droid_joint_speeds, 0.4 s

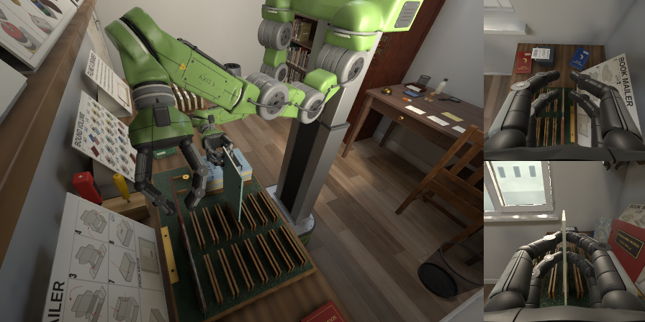R joints -22 -10 51 58 109 -80 32, 468 210 228, 1 100 -1, 100 -1 0, 0, tips 19 -7 146, 18 8 146, -18 7 146, -18 -7 146. L joints 12 56 42 28 84 138 -86, 645 486 413, 1 67 -74, 100 -1 0, 14, tips 18 15 147, 18 -15 147, -18 -15 146, -18 15 147. Torso joints 723. Base. Camera 655 717 695, -33 -67 -66, -91 40 5

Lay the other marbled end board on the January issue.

[0.56, -0.29, 0.24, 0.27, 0.36, -0.73, 0.50, 1.00, 0.000, 0.000, 0.000, 0.000, 0.000, 0.000, 0.000, 0.000, 0.000, 0.000, 0.000, 0.000, 0.00, -0.37, -0.07, 0.29, 0.17, -0.20, 0.24, 0.89, 0.000, 0.000, 0.000, 0.000, 0.000, 0.000, 0.000, 0.000, 0.000, 0.000, 0.000, 0.000, 0.000, 0.000, 0.000, 0.000]
